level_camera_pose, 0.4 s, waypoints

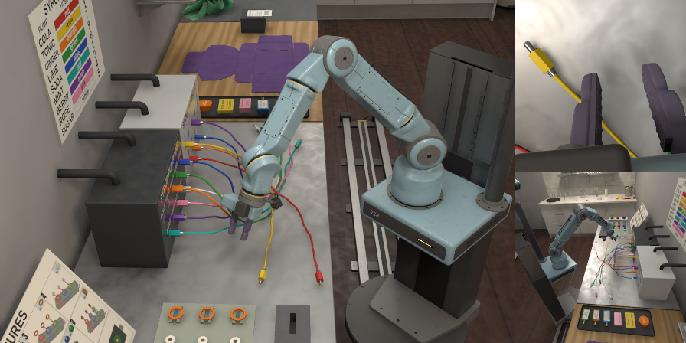R -72 1036 1170, -27 91 -33, -78 -1 62, 30. Base. Camera 1128, -2 58 81, 100 3 0
R482759542473591467422499562030 B500500500

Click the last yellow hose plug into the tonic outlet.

R499765537490590458403500522030
